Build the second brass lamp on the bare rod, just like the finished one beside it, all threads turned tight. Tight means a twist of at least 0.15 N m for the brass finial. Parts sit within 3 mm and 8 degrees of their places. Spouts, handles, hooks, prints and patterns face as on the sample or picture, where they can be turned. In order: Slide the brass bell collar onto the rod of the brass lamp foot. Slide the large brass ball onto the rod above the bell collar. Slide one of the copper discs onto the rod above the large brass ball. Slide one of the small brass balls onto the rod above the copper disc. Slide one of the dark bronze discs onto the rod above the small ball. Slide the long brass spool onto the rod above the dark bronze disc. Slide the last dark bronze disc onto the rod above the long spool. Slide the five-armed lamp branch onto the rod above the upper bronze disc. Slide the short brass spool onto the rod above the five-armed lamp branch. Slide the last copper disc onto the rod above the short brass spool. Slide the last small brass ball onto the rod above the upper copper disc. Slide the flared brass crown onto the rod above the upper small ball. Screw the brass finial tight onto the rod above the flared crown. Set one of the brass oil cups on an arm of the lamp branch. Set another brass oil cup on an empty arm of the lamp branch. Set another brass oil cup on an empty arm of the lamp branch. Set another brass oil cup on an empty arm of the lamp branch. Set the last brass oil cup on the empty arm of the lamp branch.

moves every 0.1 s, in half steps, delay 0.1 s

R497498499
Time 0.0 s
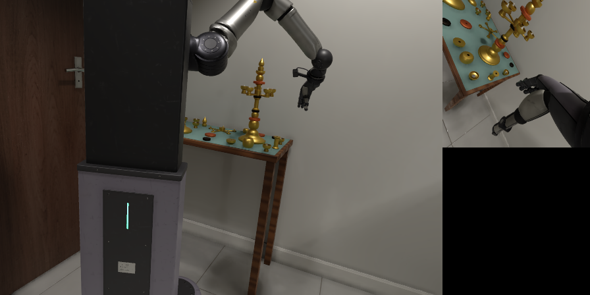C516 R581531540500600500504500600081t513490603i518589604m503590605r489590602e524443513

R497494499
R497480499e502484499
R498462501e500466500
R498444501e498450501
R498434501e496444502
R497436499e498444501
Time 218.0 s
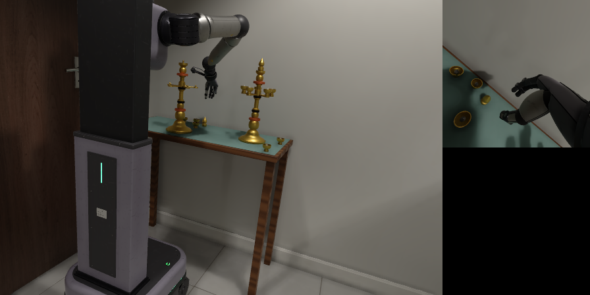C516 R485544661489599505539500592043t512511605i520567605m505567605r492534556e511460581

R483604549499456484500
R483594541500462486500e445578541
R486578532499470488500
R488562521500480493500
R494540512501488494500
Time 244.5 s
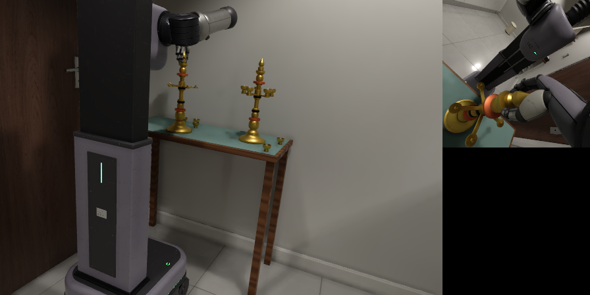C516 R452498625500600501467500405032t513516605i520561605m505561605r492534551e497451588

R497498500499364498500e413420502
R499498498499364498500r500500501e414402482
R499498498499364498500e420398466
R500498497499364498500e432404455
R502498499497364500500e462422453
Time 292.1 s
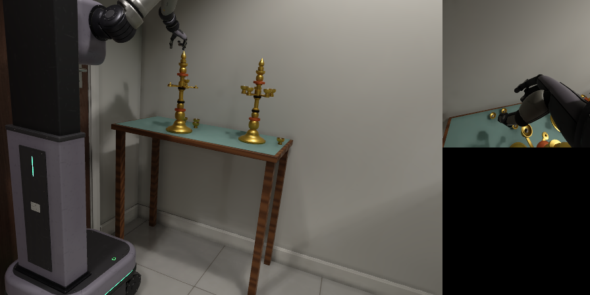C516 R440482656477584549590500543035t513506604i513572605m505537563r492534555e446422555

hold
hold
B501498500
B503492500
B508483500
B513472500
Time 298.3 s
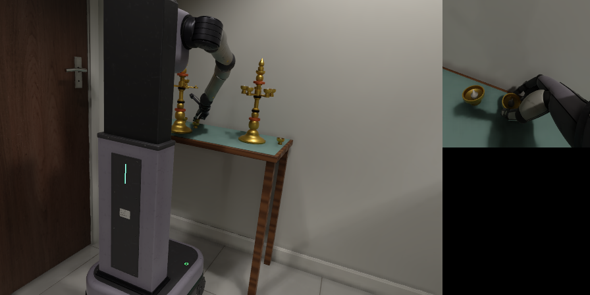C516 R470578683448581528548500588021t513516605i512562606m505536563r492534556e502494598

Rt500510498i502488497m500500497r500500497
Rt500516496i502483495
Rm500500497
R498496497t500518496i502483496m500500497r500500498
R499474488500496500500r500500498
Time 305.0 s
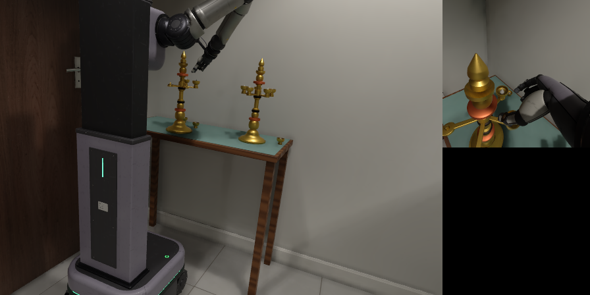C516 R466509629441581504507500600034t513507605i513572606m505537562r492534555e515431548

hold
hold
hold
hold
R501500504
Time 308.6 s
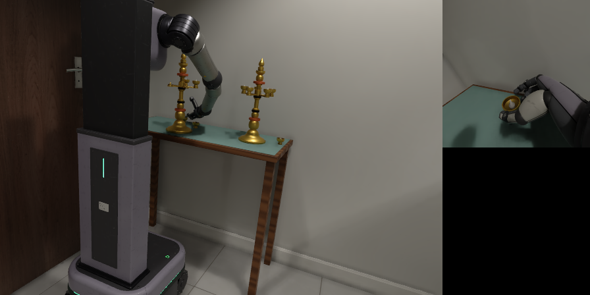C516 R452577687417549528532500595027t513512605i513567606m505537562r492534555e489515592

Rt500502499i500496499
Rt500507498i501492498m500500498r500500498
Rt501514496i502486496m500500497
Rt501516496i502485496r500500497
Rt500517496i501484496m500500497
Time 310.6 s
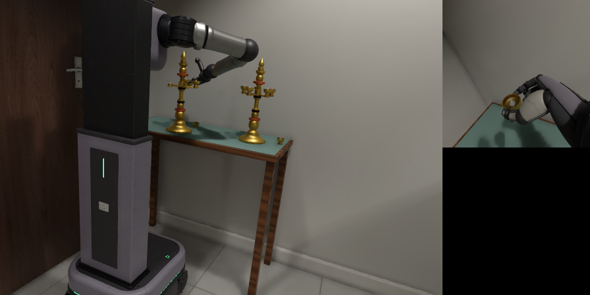C516 R458523665417549527530499595020t512517604i512561605m505538553r492536547e524480571

R532402397498482501500
R543420394498478501500
R549444385500472500500
R549468375500466500500
R535500368500460500500
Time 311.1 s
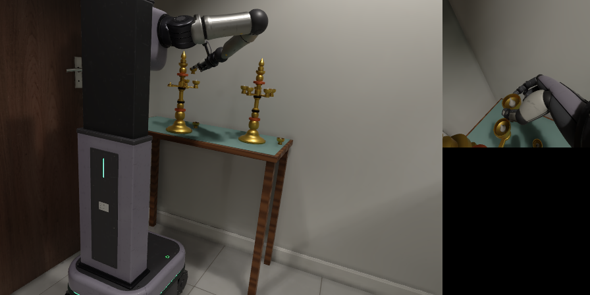C516 R464505645414549517519500598020t512517604i512561605m505537552r492536547e527455553

R515526365498456501500
R495548374498456501500
R482560388497458500500
R479560414499466498500
R482554439499474498500
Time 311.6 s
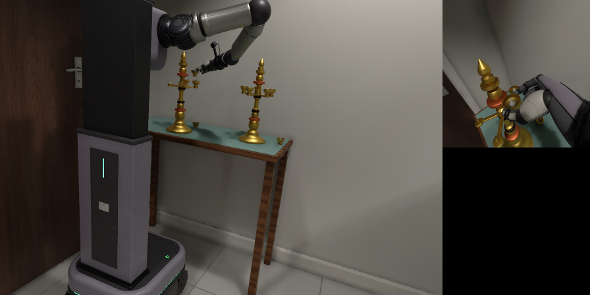C516 R467509619413548493492499600020t512517604i512561605m505537552r492536547e526451539

R488538465
R492522481
hold
hold
hold
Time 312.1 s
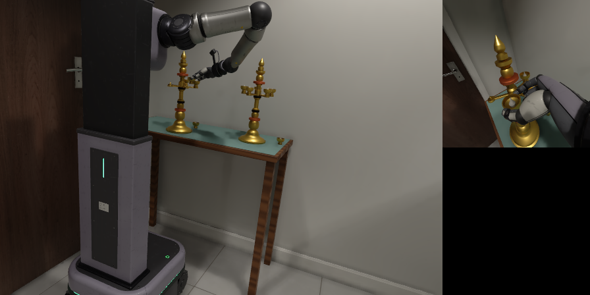C516 R465517610414549484481500598020t512517604i512561605m505537552r492536547e527453539

hold
R489500498
R478500496
R469504495500500503500
R468510496
R476514497
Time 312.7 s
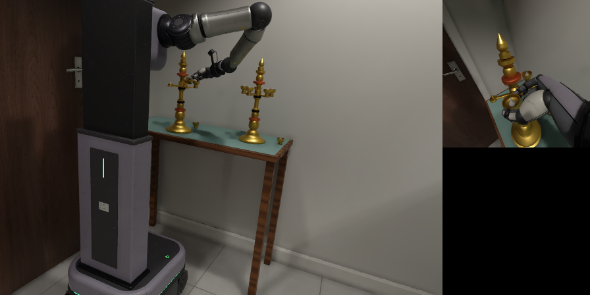C516 R463517610414548483481500598020t512517604i512561605m505537552r492536547e527454539

R486518498t502513498i502488498
R494518499t501504499i501496499
R497516500t500499500i500501500
R497512500t500498500i500502500
Rt500497500i500503500
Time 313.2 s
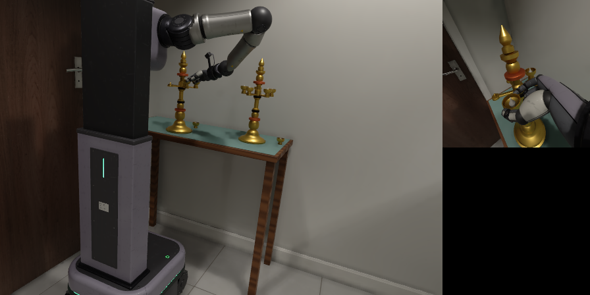C516 R460520609414547483481500598021t512516604i512562605m505537552r492536547e528457540

Rt500496500i500503500
R498500501t500496500i500504500m500499504r500499504
Rm500500505r500498505
Rm500500505r500498506
R500496503500498497500t501497500i501503500m500500505r500499505
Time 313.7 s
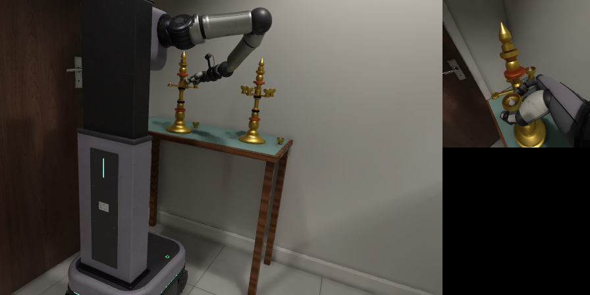C516 R460521609414547483481500598028t512511604i512567605m505537555r492535550e529458541

R511478509503496493500t501495500i501504500m500500505
R527458518502490486500i500504500r500500502
R545442532506484477500m500500502
R559440546507478468500
R568452562511474463500
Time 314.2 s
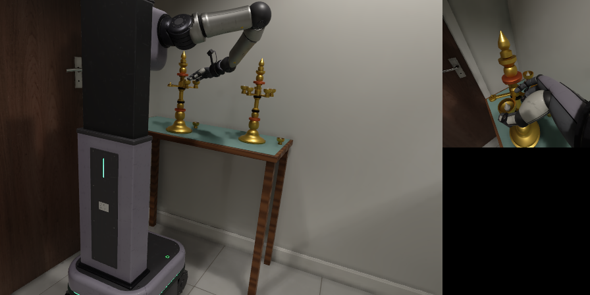C516 R464516611418553480477500597035t513507604i513572605m505537562r492534555e527451542

R573472573514474461500
R574498585516474460500
R570524593516476460500
R561550597518476460500
R549572598518476460500
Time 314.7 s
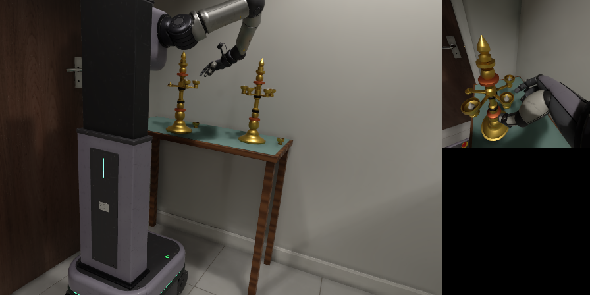C516 R479513625439574473460500592036t513506604i512572605m505537562r492534555e521441555

R532594590521474461500
R514608583522474462500
R492620572525472463500
R474626560526472464500
R458630549527472466500
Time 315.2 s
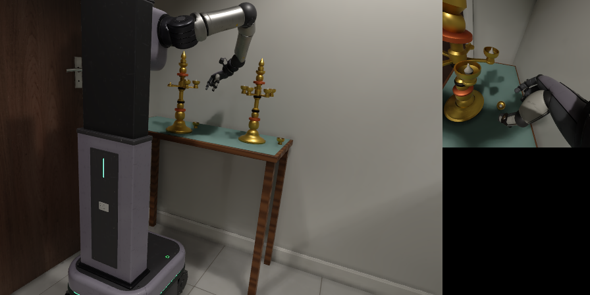C516 R487532643465591476444500583036t513506604i512572605m505537562r492534555e517449576

R450630540529472468500
R441626531530474469500
R440620525530476469500
R441608520531478471500
R444594515528480473500
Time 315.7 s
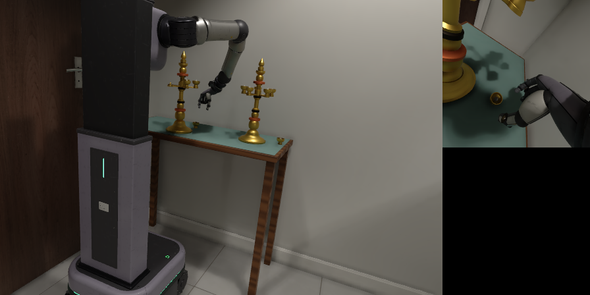C516 R478558652490599490429500570036t513506604i512572605m505537562r492534555e512464590

R455578509522486479500
R468560503517490486500
R481540501
hold
hold
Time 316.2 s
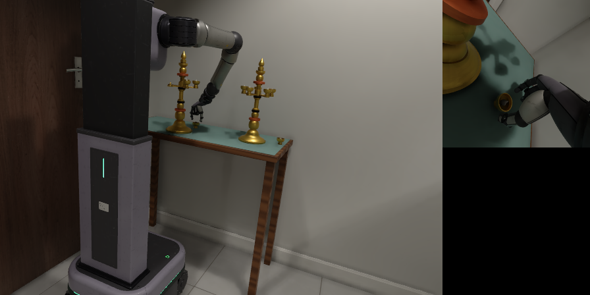C516 R471573655504600504422500563036t513506604i512572605m505537562r492534555e508474595

hold
hold
hold
R497506500t500504500i500497500
R497514500t500510500i501492500m500500499r500500499
R497520500t500509500i500492500m500500501r500500501
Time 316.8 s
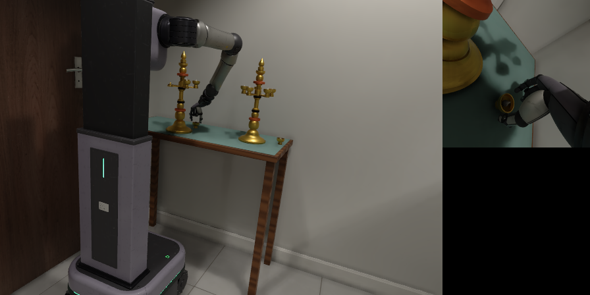C516 R471575655504600505422500563035t513507604i512572605m505537562r492534555e508475595

R497518500502500499500t500511500i500488500
Rt500501500i500496500m500500501r500500501
R497506500t500504499i501495499m500500499r500500499
Rt501511498i502490498m500500497r500500497
Rt501516497i501486497
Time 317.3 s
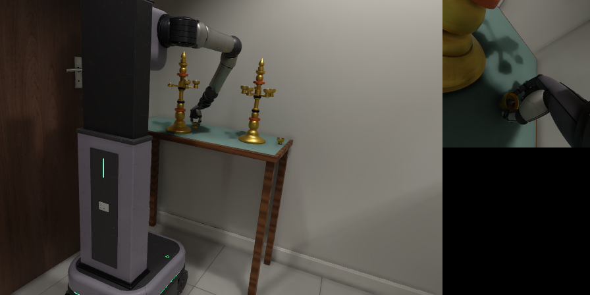C516 R470578655504600506422500563022t513515604i513562605m505537562r492534556e507478595

R499500498i501487497m500500497r500500497
Rt502517496i502484496m500500497
Rr500500498
Rm500500497r500500498
Rr500500498e507510493
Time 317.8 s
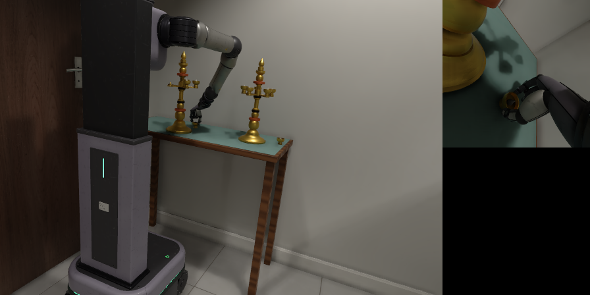C516 R470578655504600506422500563019t513517604i513561605m505537558r492534552e507478595

hold
Ri501484496m500500498r500500498e512518486
Re512522486
Re515524482
Rm500501498r500501499e517528479
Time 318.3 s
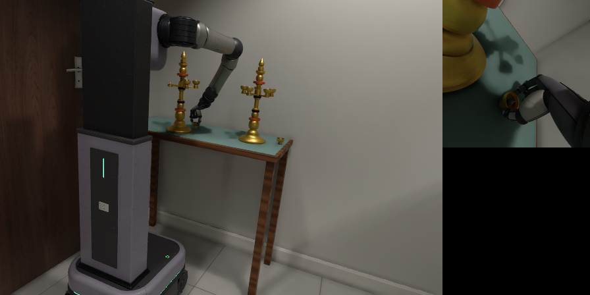C516 R470578655504600506422500563019t513517604i513561605m506537555r492534549e509481593

Re517532476
Re518538473
R500498500e517538471
R507478500500502500500r500501499e519512475
R519454499500506500500e522476479
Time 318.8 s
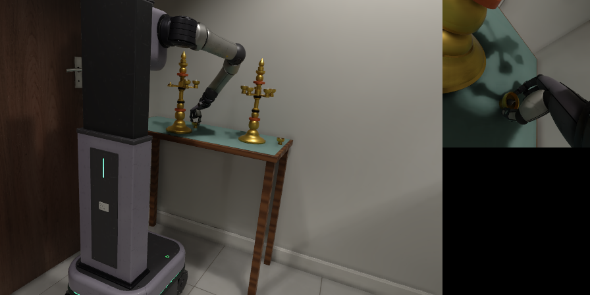C516 R470578655504600506422500563020t513517604i512561605m505538553r492535548e512487588

R542426497500516500500e530438474
R567406495500526500500e538422464
R577388495500532500500
R571376497500532500500
R546362499500526500500
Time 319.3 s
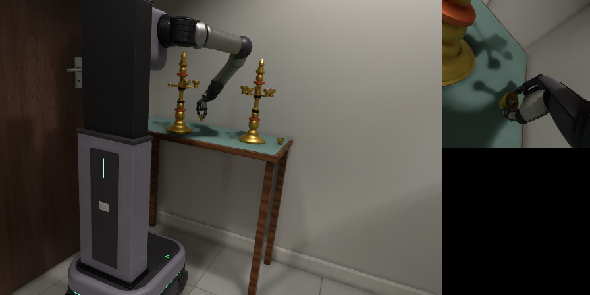C516 R480564654505600505430500572020t513517604i512561605m505538553r492536547e518477582

R520356503500520500500e511404460
R496352505499514498500e503412466
R482350505499510498500e497418471
R468352503500510500500
R457354501500510500500
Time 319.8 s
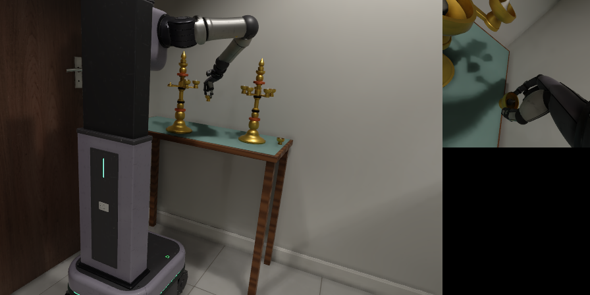C516 R485536655506600504441500581020t513517604i512561605m505538553r492536547e521458575

R441362495500512500500
R425370491500514500500
R406390481500522500500e444402493
R388414469500530500500e422390496
R375450454500540500500e397384504
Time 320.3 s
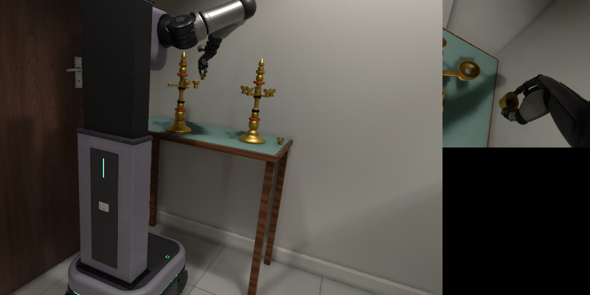C516 R473510654506600504449500586020t513517604i512561605m505538553r492536547e515440571

R368480441500546500500t500516496e376386508
R375504426498548501500e371402508
R385516417500548503500e381424505
R410532421500540503500e408456511
R438548433500530503500e438484524
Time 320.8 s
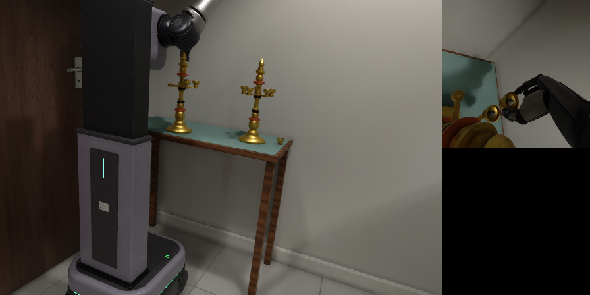C516 R448505643508600502475500597020t513517604i512561605m505538553r492536547e492418572

R466558455500520503500
R483558475
R493544490
hold
hold
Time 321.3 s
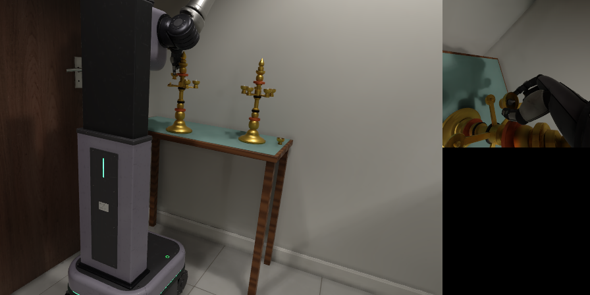C516 R441515634507600501489500599020t513517604i512561605m505538553r492536547e484418578

hold
hold
hold
R489500498
R478502496
R472508495
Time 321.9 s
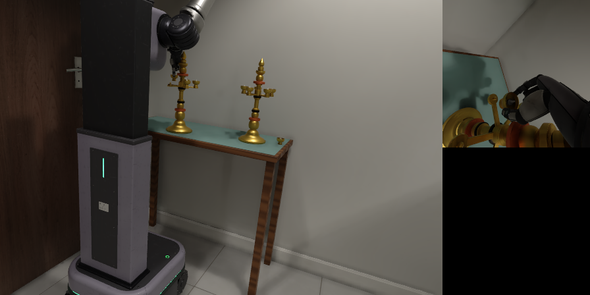C516 R440516633507600500489500599020t512517604i512561605m505538553r492536547e484419580

R473514497
R482516498
R490518500t501512498i502488498
R496518501t500504499i500496499
R499516498t500499500i500501500
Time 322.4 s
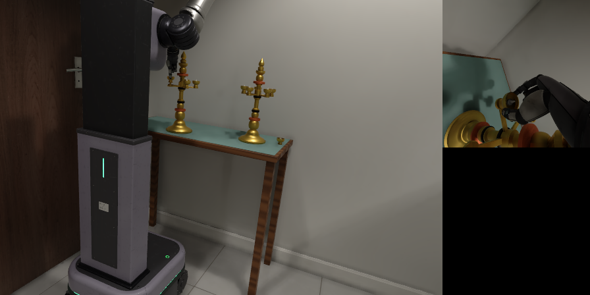C516 R436519633507600500489500599020t512517604i512561605m505538553r492536547e482421583

R499510498t500498500i500502500
Rt500497500i500503500
Rt500496500i500504500
Rt500496500i500504500m500499504r500499504
Rm500500505
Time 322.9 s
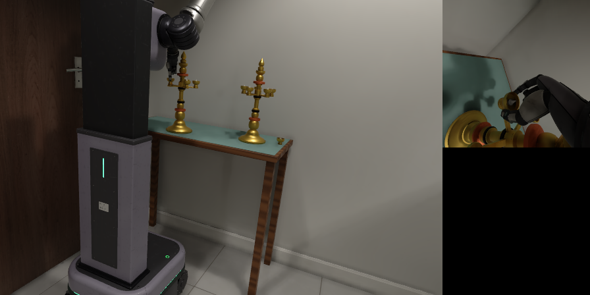C516 R436521633506600501489500599025t512514604i512565605m505538553r492536547e482422585

Rm500500505r500499505
R498496501t500496500i500503500m500500505r500499505
R497472500t500495500i500504500m500499504
R494440499501500502500m500499504
R492402499r500500501
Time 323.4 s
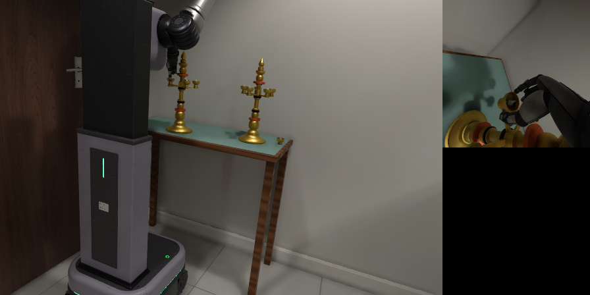C516 R436520633506600500489500599032t512509604i512570605m505537560r492534554e482421584

R492374499501500504500r500500501
R500356503500500507500e537466403
R511352509500500510500e565488415
R538364520498500511500e585514433
R567382529498500511500e593530447
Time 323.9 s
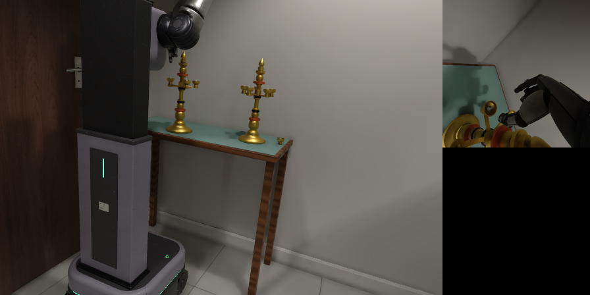C516 R436496633503600501490499599035t512506604i512572605m505536562r492534555e486413568

R599414536497500510500e598546458
R622444541497500510500
R636474541499502508500
R645494540499502508500
R648508533499502506500
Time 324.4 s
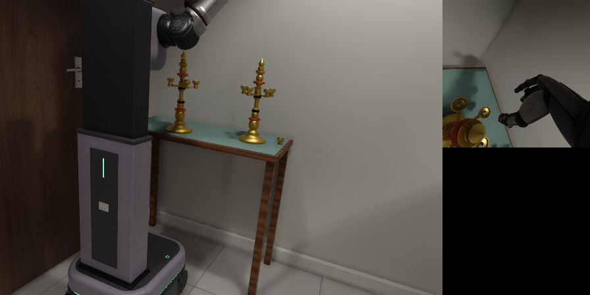C516 R454479640496600500490500600035t512506604i512572605m505536562r492534555e505422559

R649518528499504506500e568570475
R647526521e560570475
R648530516501506504500
R649534510500506503500
R647536504500508503500
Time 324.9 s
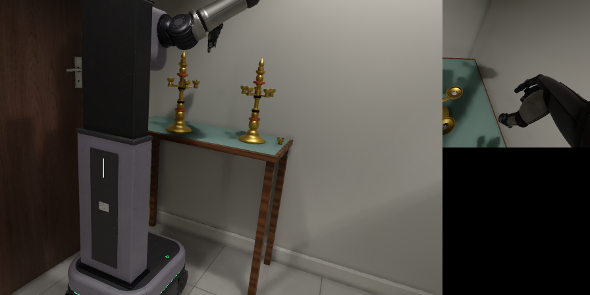C516 R484483646491600500492500600035t512506604i512572605m505536562r492534555e518435554

R645538498500508503500
R646538493501508504500
R644540487501508504500
R647540483500508503500e523554481
R643542478500510503500
